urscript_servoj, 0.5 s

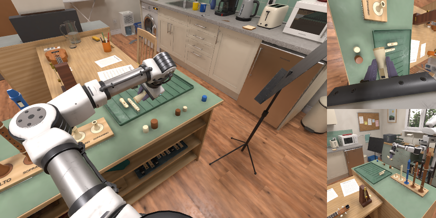R joints -56 96 85 106 -64 -99 -7, 800 121 205, 34 43 -84, 55 63 55, 25. Torso joints 669. Base. Camera 253 4 645, 72 3 -69, 5 -100 0
servoj([-0.9853, 1.6764, 1.4885, 1.8549, -1.1220, -1.7257, -0.1135])
rq_move(198)
set_torso([0.669])
set_base([0.000, 0.000, 0.0000])

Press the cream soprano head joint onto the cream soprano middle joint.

servoj([-1.3415, 1.5912, 1.3762, 2.1253, -0.8860, -1.6071, -0.4581])
rq_move(254)
